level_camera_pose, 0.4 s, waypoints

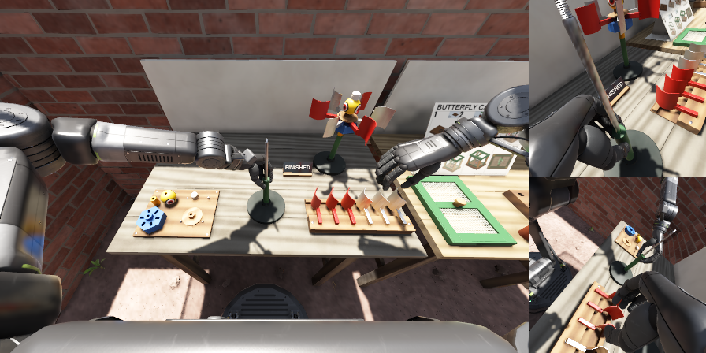R 336 361 275, 0 100 0, -100 0 1, 34, tips 15 22 124, 21 72 125, 4 71 125, -12 72 122, -28 74 109. L 1 458 358, 33 92 -22, -53 -1 -85, 15, tips 16 -32 124, 22 -63 125, 3 -61 125, -12 -56 122, -27 -58 110. Base. Head 0 50. Camera 614, 0 77 64, 100 0 0
R584590319500600500400500501034t500500500i500500500m500500500r500500500l500500500 L500615340533592478447499415015t500500500i500500500m500500500r500500500l500500500 B500500500 E500500

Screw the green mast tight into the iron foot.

Ri500499500r500501500 L500614340522592467418499443000t500486496i499509497m501506498r500499500l500499500
